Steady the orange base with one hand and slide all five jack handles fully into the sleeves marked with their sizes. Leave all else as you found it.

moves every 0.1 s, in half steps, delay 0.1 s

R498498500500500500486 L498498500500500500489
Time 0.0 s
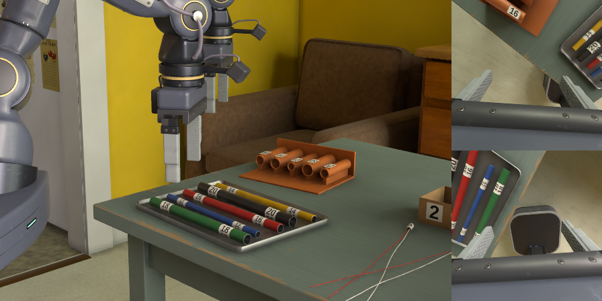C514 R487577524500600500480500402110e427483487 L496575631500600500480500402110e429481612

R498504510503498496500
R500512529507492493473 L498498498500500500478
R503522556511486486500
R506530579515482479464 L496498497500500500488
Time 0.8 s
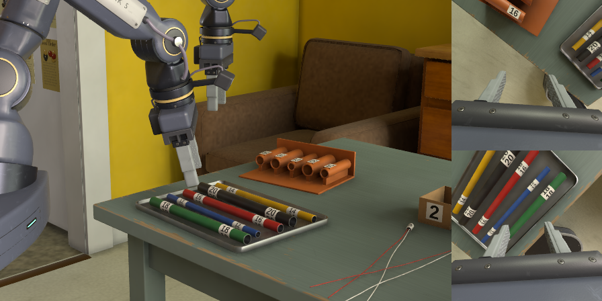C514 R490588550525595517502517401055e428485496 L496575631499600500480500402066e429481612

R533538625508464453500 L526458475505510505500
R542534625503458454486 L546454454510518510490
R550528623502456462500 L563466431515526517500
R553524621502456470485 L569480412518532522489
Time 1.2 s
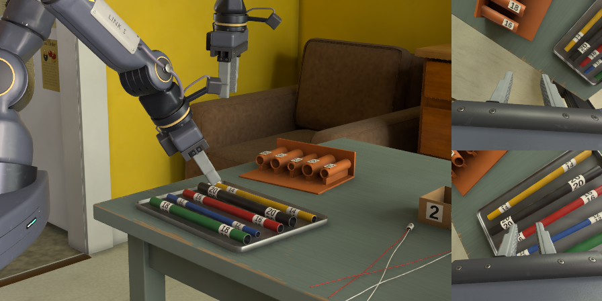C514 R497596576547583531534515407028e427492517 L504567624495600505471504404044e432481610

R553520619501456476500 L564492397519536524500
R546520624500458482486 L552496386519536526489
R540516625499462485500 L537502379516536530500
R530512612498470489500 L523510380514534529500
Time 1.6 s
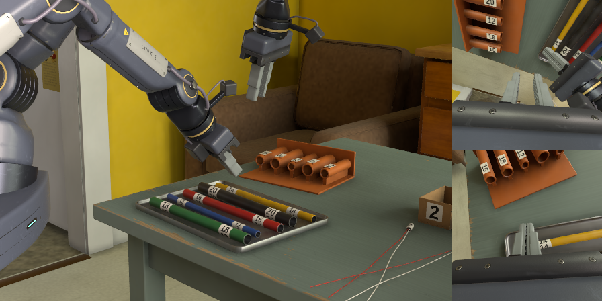C514 R507600599548576544560509420000e438509525 L516565606481596520449508414022e451488600

R523506597498478491500 L508536389513530527500
R516500581495488493500 L499574408510524522500
R513500556495494493500 L495600436505516515500
R505508534497498495500 L494606458502510509500
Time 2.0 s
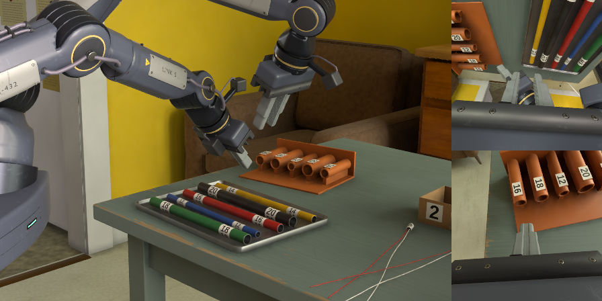C514 R512602622545575549572502431000e444529532 L519576582468588534430502429022e465499585

R503510513 L495598474501506506500
L495584485
L497562493
L496542497
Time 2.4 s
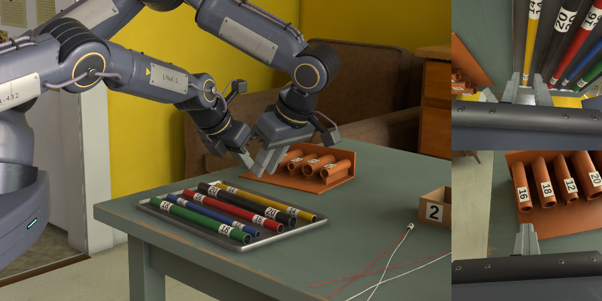C514 R513604625545575549573501431000e443535536 L518595577466587536427500431022e472509580

L498526500500502500500
hold
hold
hold
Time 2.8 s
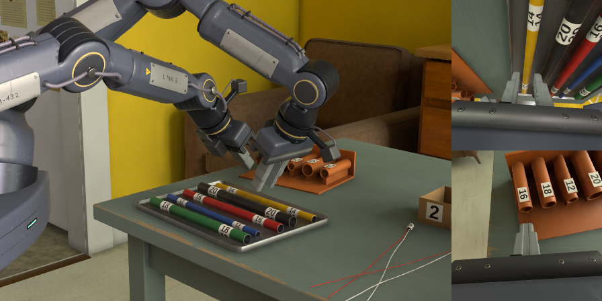C514 R513604625546574549573501431000e443535536 L518600577466586537427500432022e474512579

hold
hold
L496498497
R496496499 L495496497
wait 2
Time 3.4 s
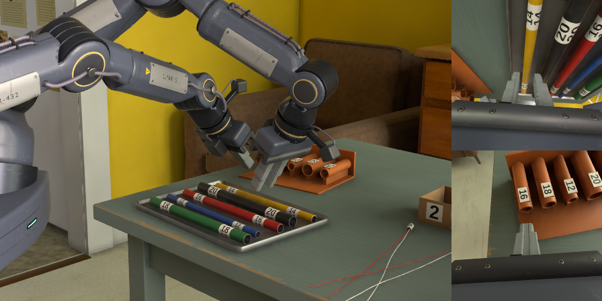C514 R513604625546574549573501431000e443535536 L518600577466587537427500432022e474511580

R496498497
hold
R498498498 L498500500
R498506498500500498500 L498508500
R498516498498502498500 L498518500
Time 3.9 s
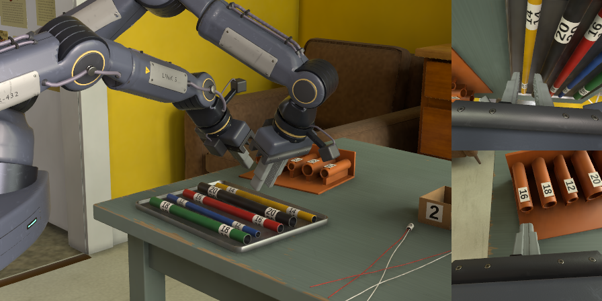C514 R513604625546574549573501431000e443535536 L518600577466587537427500432022e474511580

R498522498 L498526500
R498522498 L498528500
R498518498 L498522500
R496518497 L498516500
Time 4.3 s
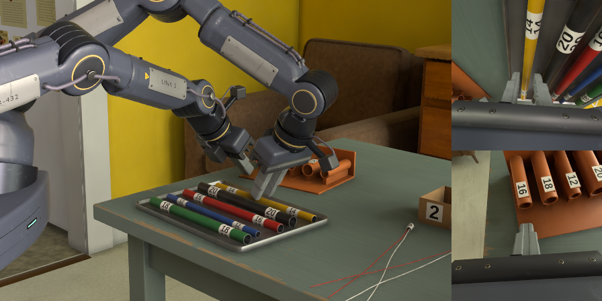C514 R513607625547574548572499431000e443537537 L518604577466587537427500432022e475514579

hold
L500502500500498498500
L500498500500498498478
hold
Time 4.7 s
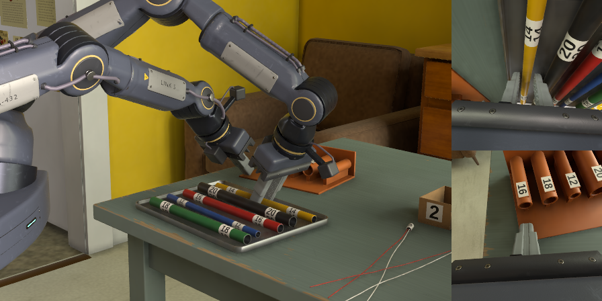C514 R513608625547573549572500431000e442537537 L518608577466587537427500432022e476515579

hold
hold
hold
hold
L498480498500502500500
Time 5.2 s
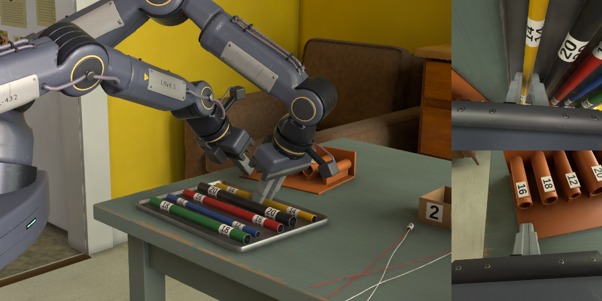C514 R513608625547573549572500431000e442537537 L518607577466587537427500431013e476515579

L497462493500504500500
L490444478502514500500
L482436458502528500500
L477434434502544500500
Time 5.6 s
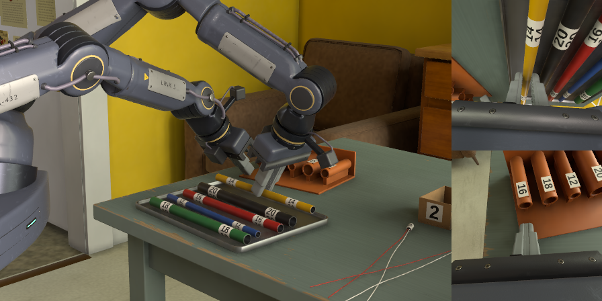C514 R513608625547573549572500431000e443537537 L517601575468587538424501435013e473511578

L478432426500552500500
L498424449498556500500
L522426490498556500500
L542460535498556500500
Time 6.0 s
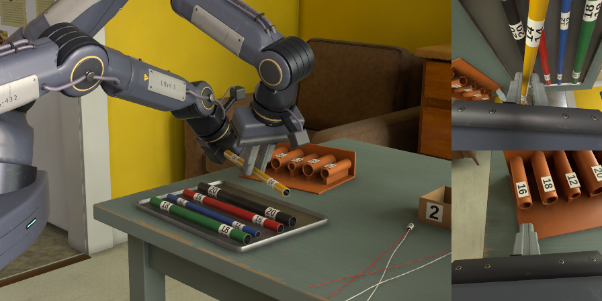C514 R513608625547573549572500431000e443537537 L515587563483587547406501465013e466500573

L550506565498554500500
L546536573498556500500
L535548558498556498500
L525546538498558498500
